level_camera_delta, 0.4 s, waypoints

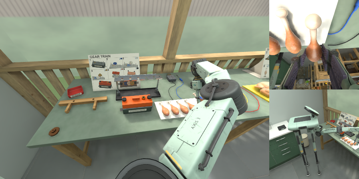R 450 446 402, 16 81 -57, 99 -9 15, 40. Base. Head 18 40. Camera 1319, 0 64 77, 100 0 0

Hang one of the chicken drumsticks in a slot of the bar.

R368421552550483514490 B500500500
